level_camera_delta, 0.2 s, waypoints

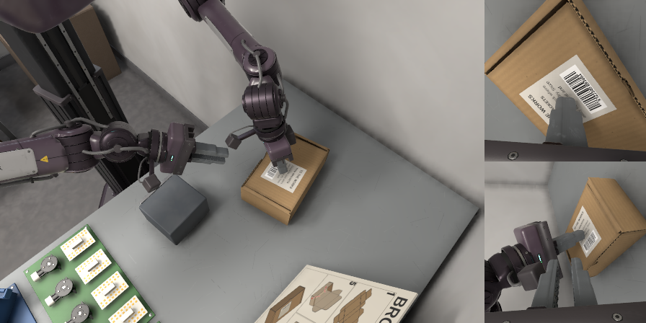R -56 570 380, 91 40 10, -39 91 -14, 13. L 86 663 405, 26 95 -16, -23 22 95, 0. Base. Camera 749, -1 84 54, 100 2 0

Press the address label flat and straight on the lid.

R500500500 L487488509500500500501
